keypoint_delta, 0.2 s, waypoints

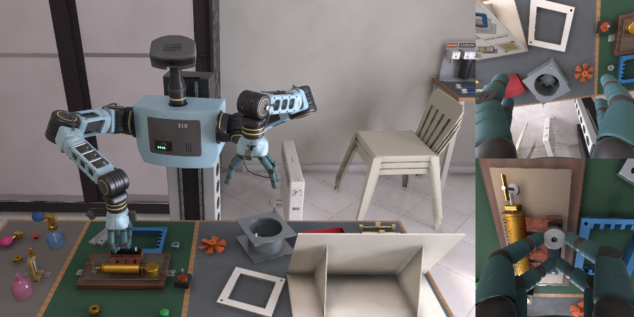R -353 852 1106, 0 100 0, -3 0 100, 21, tips 19 -19 130, 19 19 131, -19 6 126, -19 -5 127. L 42 611 1093, 0 100 0, -99 0 17, 112, tips 19 66 131, 19 -66 131, -19 -66 131, -19 66 131. Base. Camera 1733, 0 45 89, 100 0 0

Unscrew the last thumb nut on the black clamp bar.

R496500510515499520486499481t500515494i500477490m500490496r500510495 L500500500500500500500500500 B500500500
